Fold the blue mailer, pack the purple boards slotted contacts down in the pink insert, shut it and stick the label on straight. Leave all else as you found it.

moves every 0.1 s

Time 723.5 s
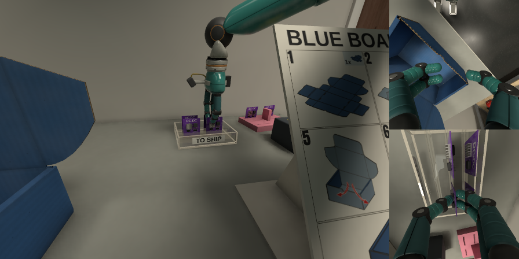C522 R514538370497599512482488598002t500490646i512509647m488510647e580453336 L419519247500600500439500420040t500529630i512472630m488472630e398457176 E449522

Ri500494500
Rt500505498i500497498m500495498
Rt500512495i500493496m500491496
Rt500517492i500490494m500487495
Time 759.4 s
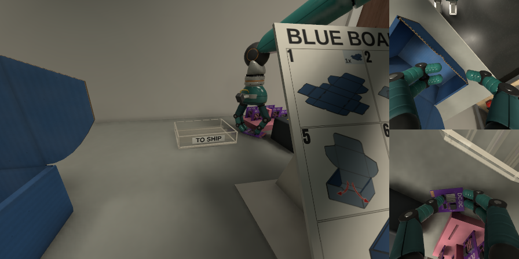C522 R548549375504600495434506575035t500473644i512523646m488526646e590453331 L419519247500600500439500420040t500529630i512472630m488472630e398457176 E449522

R499494500495500496500t500502500
R500493500495500496500t500499501i500501501m500500501
R500493500495500495500t500502500i500499500m500498500
R501493499496500496500t500501501i500502500m500499500
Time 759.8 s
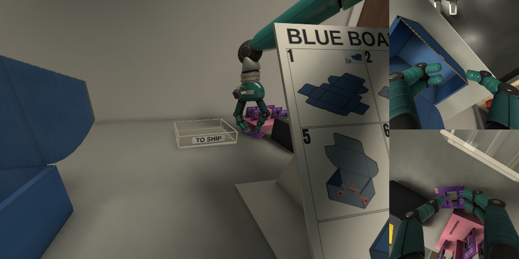C522 R548546375511599488435516574034t500473645i512523646m488525647e587454333 L419519247500600500439500420040t500529630i512472630m488472630e398457176 E449522

R501496498498500498500i500502500
hold
R500500500
hold
R500500500t500501500i500499500m500499500
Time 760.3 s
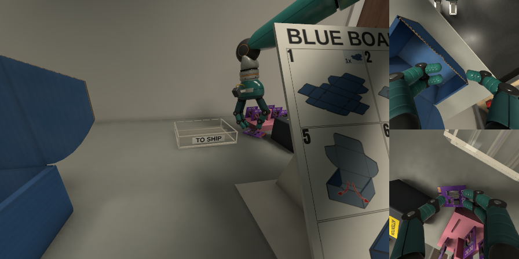C522 R549545374512598486435519574033t500475646i512524646m488524647e586454333 L419519247500600500439500420040t500529630i512472630m488472630e398457176 E449522

R501496498498500498500t500504499i500498500m500498500
R503492497496500496500t500502500i500499500
R503491496496500497500t500502500i500499500
R504492496497500498500t500503499i500498499m500497499
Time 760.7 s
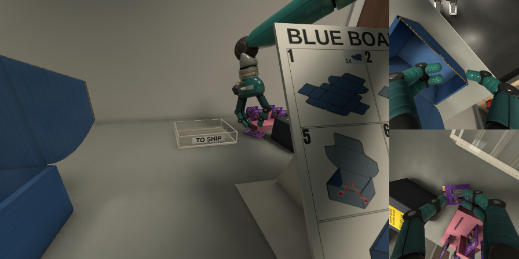C522 R550542373516597482436524573029t500477645i512523646m488523646e586454334 L419519247500600500439500420040t500529630i512472630m488472630e398457176 E449522

R504494496498500498500t500503500i500496500m500497500
R504496496t500503500i500498500
R504497495499500499500t500500501i500500501m500500501
R504497495t500501500i500500501m500499500
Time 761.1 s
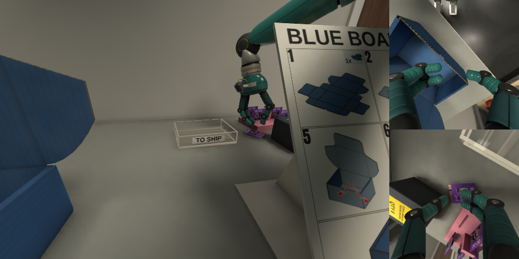C522 R552540371518596480436527572023t500480645i512521646m488520647e587453333 L419519247500600500439500420040t500529630i512472630m488472630e398457176 E449522

R503498496t500503499i500497499m500497499
R503499497t500501500i500499500m500499500
Rt500503499i500498499m500498499
Rt500500501i500500501m500499501
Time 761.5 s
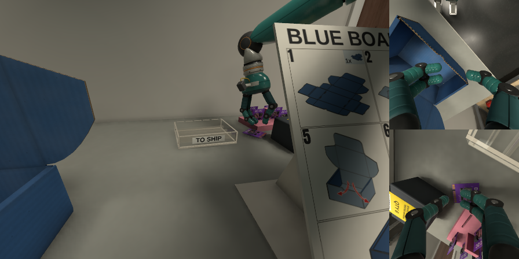C522 R553540370518596480436527572021t500481645i512519646m488519646e589452332 L419519247500600500439500420040t500529630i512472630m488472630e398457176 E449522

Rt500501500i500499500m500499500
Rt500502500i500498500m500498500
Rt500496500i500501500m500503500
R499501501502499502500t500487500i500510500m500511500
R497502503505499505500t500480500i500518500m500519500
R496501504507498506500t500484500i500516500
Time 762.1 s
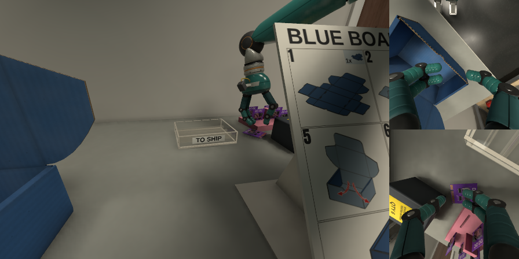C522 R552540370515597483435522573038t500471645i512527647m488527647e590452331 L419519247500600500439500420040t500529630i512472630m488472630e398457176 E449522

R496501505507498506500
R495502505507498507500
R495502505507498507500
R496502505507498506500
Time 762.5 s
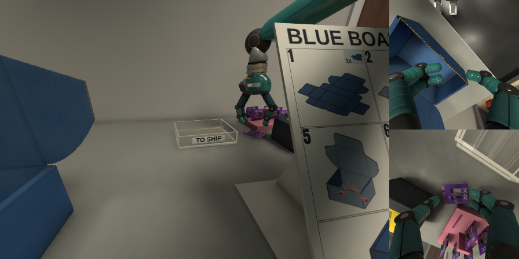C522 R550541373507600493431510572057t500463645i512536646m488536646e594450328 L419519247500600500439500420040t500529630i512472630m488472630e398457176 E449522

R496502504506498506500
R497504502504499505500
R499507501
R501508501
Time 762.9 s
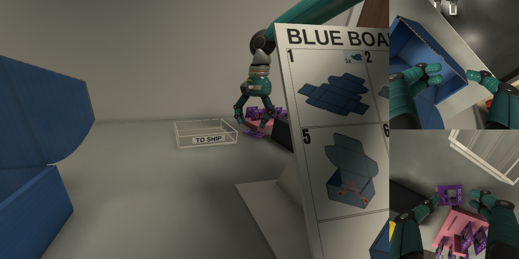C522 R548543374499600501430499571057t500462645i512536646m488537646e596450327 L419519247500600500439500420040t500529630i512472630m488472630e398457176 E449522

R500508500
R500505500
R500502500
hold
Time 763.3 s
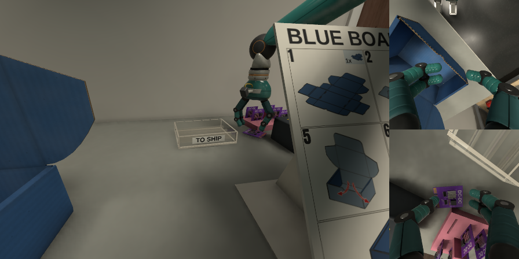C522 R548545374499600500430499571057t500462645i512536646m488537646e595450328 L419519247500600500439500420040t500529630i512472630m488472630e398457176 E449522

hold
R501505499500499500500
R501510498
R501511498
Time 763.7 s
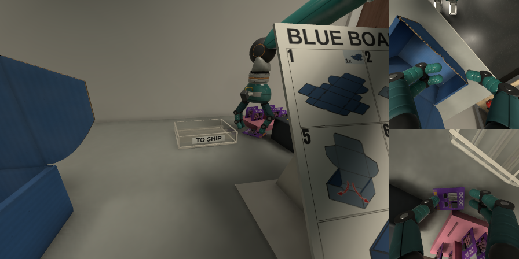C522 R549547374499600500429499571057t500462645i512536646m488537646e595451328 L419519247500600500439500420040t500529630i512472630m488472630e398457176 E449522

R500508500
R500507500
R500506500
R500504500
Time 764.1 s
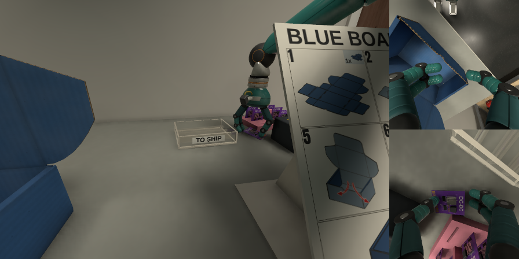C522 R549550374499600500429499571057t500462645i512536646m488537646e594452329 L419519247500600500439500420040t500529630i512472630m488472630e398457176 E449522

hold
hold
R501502500500500499500t500502500i500498500m500498500
R501502499499500498500t500503500
R501502499i500498500m500498500
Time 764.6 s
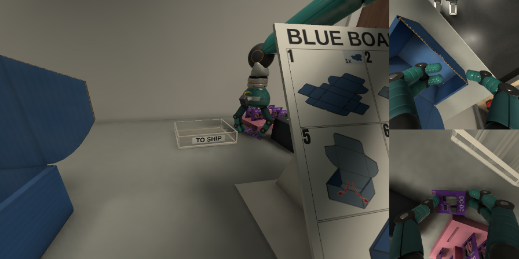C522 R549551374501600500429501571055t500464645i512536646m488536646e593452329 L419519247500600500439500420040t500529630i512472630m488472630e398457176 E449522

R502502499t500502500i500497500m500498500
R503502498t500502500m500498500
Rt500502500i500497500m500498500
R502502498t500502500i500497500m500498500
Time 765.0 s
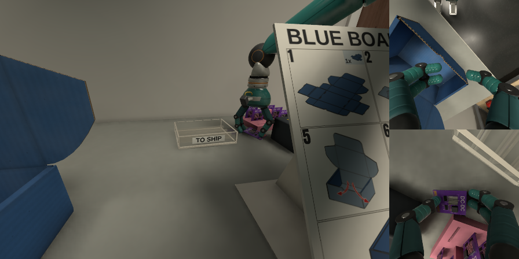C522 R549551374501600500429501571052t500466645i512535646m488535646e593452329 L419519247500600500439500420040t500529630i512472630m488472630e398457176 E449522

Ri500497500m500498500
Ri500497500m500498500
Rt500501500i500496500m500497500
Rt500502500
hold
Ri500497500m500498500
Rt500502500
